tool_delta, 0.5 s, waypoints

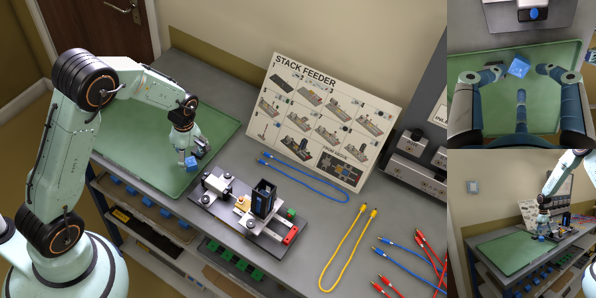R -119 1135 831, 1 100 0, -95 1 -32, 56, tips 0 -36 147, 31 18 146, -31 18 147. Base. Camera 2104, 0 80 60, 100 1 0

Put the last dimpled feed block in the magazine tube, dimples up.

R500500534500500500500t500500500i500500500m500500500
